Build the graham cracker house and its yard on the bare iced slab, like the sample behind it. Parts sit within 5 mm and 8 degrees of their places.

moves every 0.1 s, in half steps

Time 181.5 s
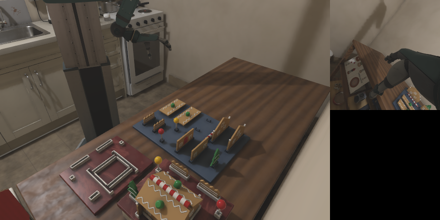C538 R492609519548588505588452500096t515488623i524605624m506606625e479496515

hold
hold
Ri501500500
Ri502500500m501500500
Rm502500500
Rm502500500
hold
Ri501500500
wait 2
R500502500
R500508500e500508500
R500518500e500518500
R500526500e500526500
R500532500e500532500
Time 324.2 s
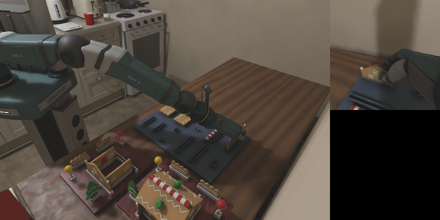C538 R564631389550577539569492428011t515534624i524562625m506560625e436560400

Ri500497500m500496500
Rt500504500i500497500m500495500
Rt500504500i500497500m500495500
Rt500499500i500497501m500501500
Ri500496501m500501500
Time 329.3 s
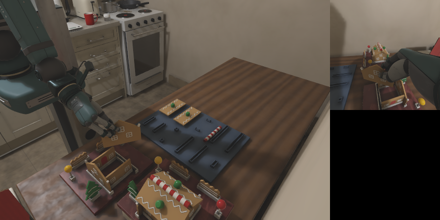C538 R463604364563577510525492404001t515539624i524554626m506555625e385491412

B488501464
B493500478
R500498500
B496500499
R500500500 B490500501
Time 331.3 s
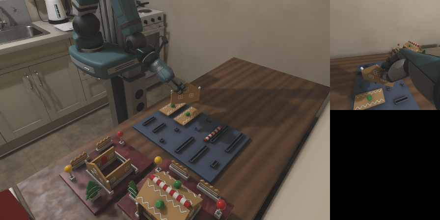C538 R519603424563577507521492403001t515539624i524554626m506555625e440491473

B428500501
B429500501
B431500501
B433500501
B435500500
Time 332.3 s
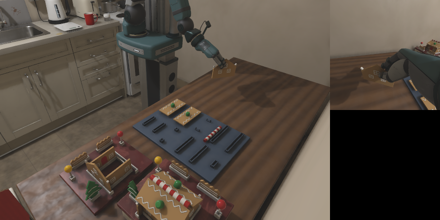C538 R566603475563577507521492403001t515539624i524554626m506555625e488491525

Rm500495498 B460500501
B466500501
B472500500
B478500500
B484500500
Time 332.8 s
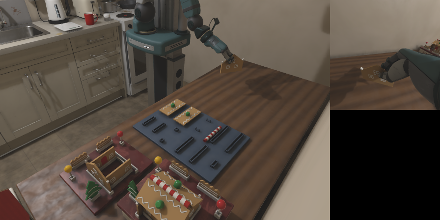C538 R577603488563577507521492403001t515539624i524554626m506555625e500491539

B491500500
hold
hold
hold
hold
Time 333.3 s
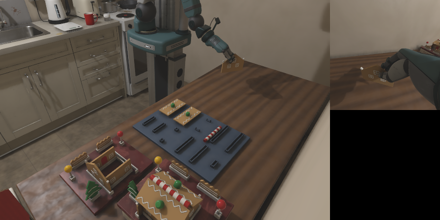C538 R578603488563577507521492403001t515539624i524554626m506555625e501491540

R483500483500506500500
R460502463500512500500
R441504445500518500500
R430504433500522500500
R422504426500524500500
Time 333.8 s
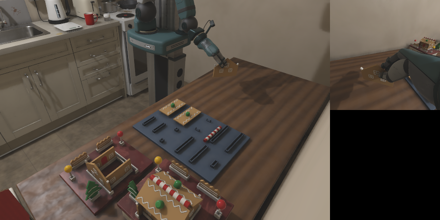C538 R564604475564577498507492401001t515539624i524554626m506555625e498491537

R419504423500524500500
R419504423499524502500
R419506423499524502500
R419506423500524500500
R419506423500524500500
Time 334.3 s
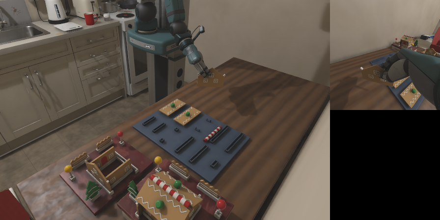C538 R543606454561577484484492402001t515539624i524554626m506555625e492492530

R417504422500524500500
R417504422499522502500
R417506422501522503500
R417504422500522500500
R417504424500520500500
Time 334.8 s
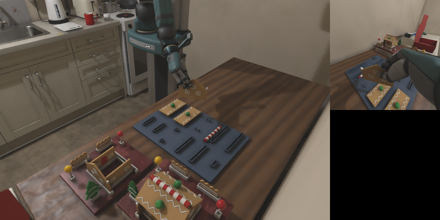C538 R522607433557577472464493407001t515539624i524554626m506555625e486496521

R417504424499520502500
R417504422499518502500
R417506422500518500500
R417506424500518500500
R418504425500516500500
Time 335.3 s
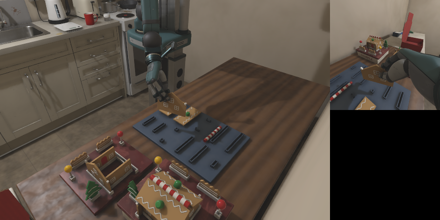C538 R501608412551578464449493414001t515539624i524554626m506555625e480501512

R418504425500516500500
R418504425500516500500
R418504425499514502500
R418504425499514502500
R418504425500514500500
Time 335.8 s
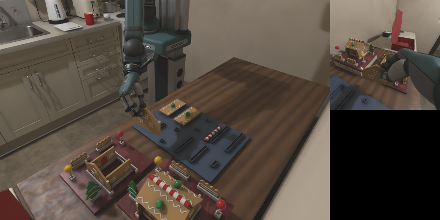C538 R481610392546578458439494421001t515539624i524554626m506555625e472510502

R418504426500512500500
R422504428500512500500
R427504432498510499500
R444508448497508501500
R465512468
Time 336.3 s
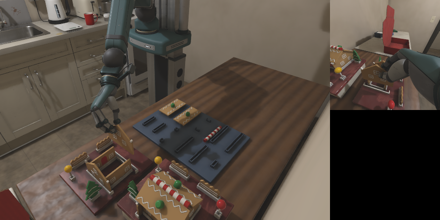C538 R462611374542578454431494427001t515539624i524554626m506555625e465523492

R481508487
hold
hold
hold
R513508500499502496500
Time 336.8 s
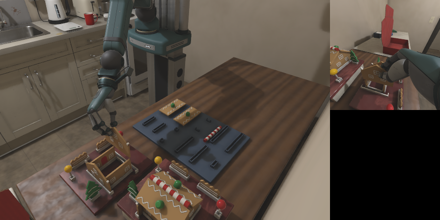C538 R460612372541578453431493428001t515539624i524554626m506555625e464525491

R523518502498502493500
R519538500
R508552501499500497500
R501550498
R497536497
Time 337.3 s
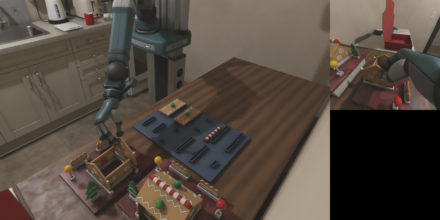C538 R464623372543576452430495429001t515539624i524554626m506555625e465531488

R499518497
R498506499500500500500
hold
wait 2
R498500499
R498506499
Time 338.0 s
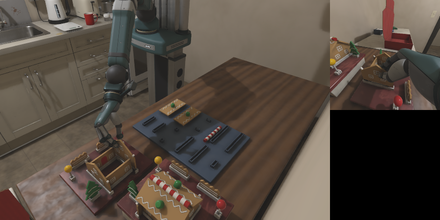C538 R463625371543576452430495429001t515539624i524554626m506555625e465533487

R498510499
R498512499
R500512500
hold
hold
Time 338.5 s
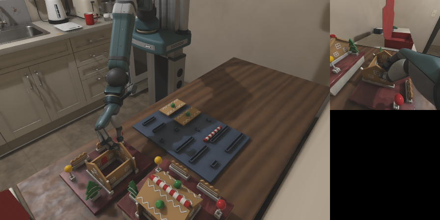C538 R463628371543576452430495429001t515539624i524554626m506555625e465535486

hold
R500504500
R500508500501498503500
R500508500
R501508498t501509497i499496498m500495498
R500504500502500501500t500503499i500499499m500498499
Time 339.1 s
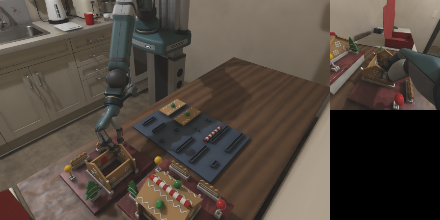C538 R463630371543577453431495428001t515539624i524554626m507555625e465536486

R500502500t500499500i500501500m500501500
R500500500500500500500t500497500i500503500m500504500
Rt500495500i500505500m500505500
Rt500491500i500510500m500509500
Rt500493500i500508500m500507500
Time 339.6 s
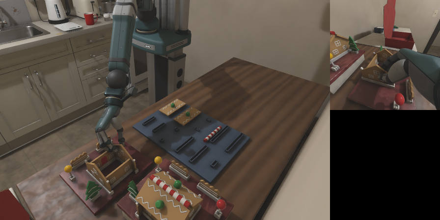C538 R463630371543578453431495428012t515533624i524560625m507560625e465537486

Rt500496500m500504500
Ri500501500
hold
hold
hold
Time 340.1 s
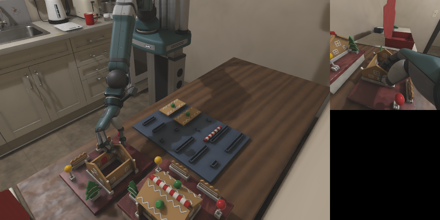C538 R463630371543578453431495428020t515529624i524565625m507565625e465537486

hold
hold
R499478502
R501454503t500495500i500505500m500506500
R511438517501496503500t500493500i500507500m500507500
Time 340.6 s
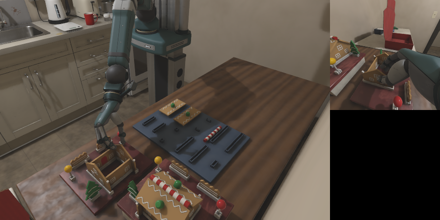C538 R464623372543578454431495428025t515527624i524567625m507567625e465533487

R525436532502492505500
R540458550506488508500
R551484567507484511500
R557496573506482513500
R559498574506480513500
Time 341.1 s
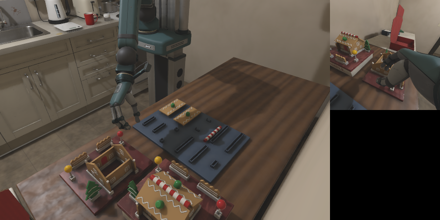C538 R475616388541583463442492419034t514522624i524571625m507571625e469517496

R561500574506480513500
R561500574507480511500
R563500573507480511500
R561500574506478513500
R561500574504478512500
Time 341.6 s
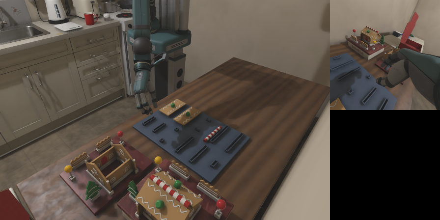C538 R491616409536590474460490409034t514522624i524571625m507571625e476507505

R561498574505478510500
R561498574504476512500
R561500573504476512500
R563500573504474512500
R563498575504474512500
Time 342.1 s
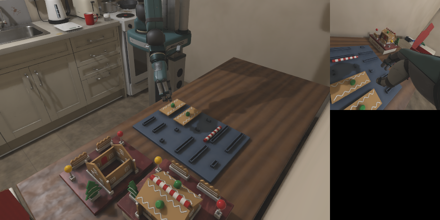C538 R505616428531594484481490402034t514522624i524571625m507571625e481499515

R563498575504474512500
R563500575504472512500
R563500575504472512500
R563500575502472511500
R562498577502470511500
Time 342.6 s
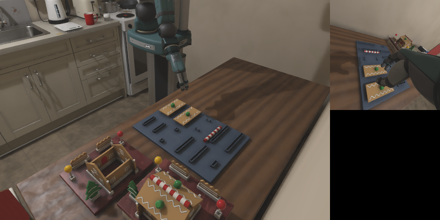C538 R522616451522597494511492401034t514522624i524571625m507571625e486494525

R562498577502468511500
R562500577500468511500
R563500575500468511500
R564500578500466511500
R564500578500464511500
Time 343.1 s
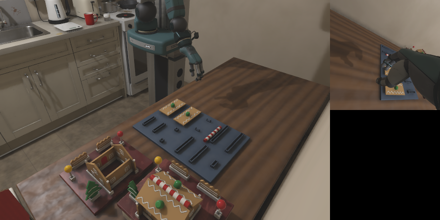C538 R537616472512599500542495410034t514522624i524571625m507571625e491490534

R564498578500464511500
R563498580500464511500
R561500579499464510500
R559500572497466508500
R548500557500472506500
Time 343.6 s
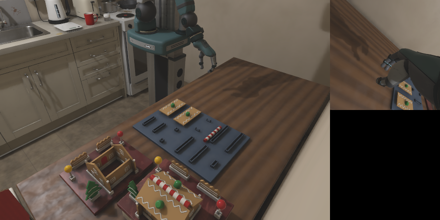C538 R552616491502600500570499429034t515522624i524571625m507571625e495489541

R534500542501482504500
R519498524499490502500
hold
R503500503
hold
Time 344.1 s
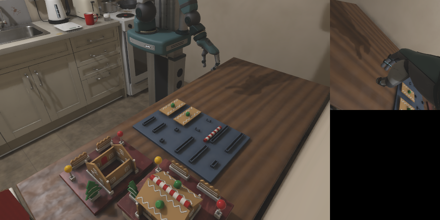C538 R555616495500600500575500433034t515522624i524571625m507571625e496489543

hold
hold
hold
R502500501
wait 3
R498500499 B503500500
B512500500
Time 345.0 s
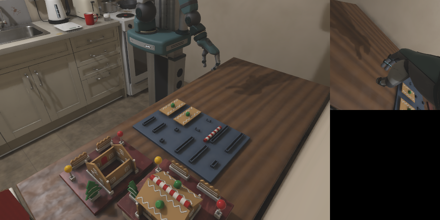C538 R555616495500600500574500433034t515522624i524571625m507571625e496489543

B524500499
B537500498
B547500498
B555500497
B560500497
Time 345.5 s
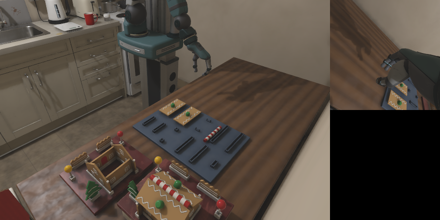C538 R543616481500600500574500433034t515522624i524571625m507571625e481489527

B562500497
B562500497
B559500497
B553500497
B545500497
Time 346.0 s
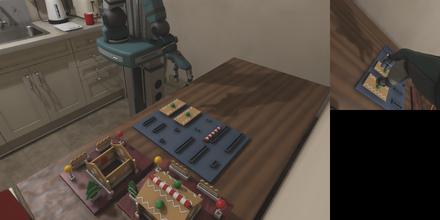C538 R517616454500600500573500432034t514522624i524571625m507571625e459489503

B535500498
B523500499
B511500500
hold
hold
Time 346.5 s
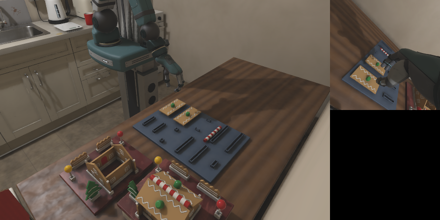C538 R509616445500600500573500432034t514522624i524571625m507571625e451489495

hold
hold
hold
hold
R499520502
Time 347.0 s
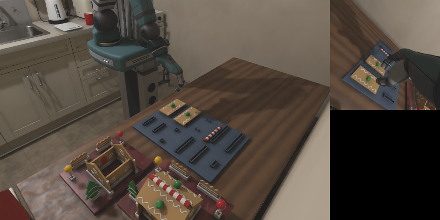C538 R510616446500600500573500432034t515522624i524571625m507571625e451489495

R499544502
R502564501
R502574501
R499568502
R499554502
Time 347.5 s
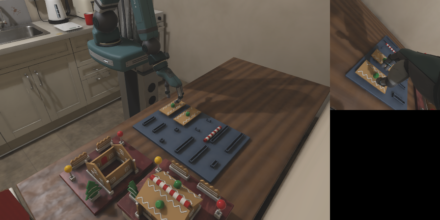C538 R510632446500600500573500432034t515522624i524571625m507571625e463497484

R499542502
R499532502
R499516502500500500500
R500504500
hold
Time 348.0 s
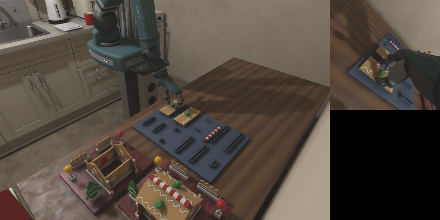C538 R510639446500600500573500432034t515522624i524571625m507571625e468502480

Rt501506500i499495500m500495500
hold
Ri500494500m500495500
Rt500505500i500494500m500495500
Rt500505500i500495500m500495500
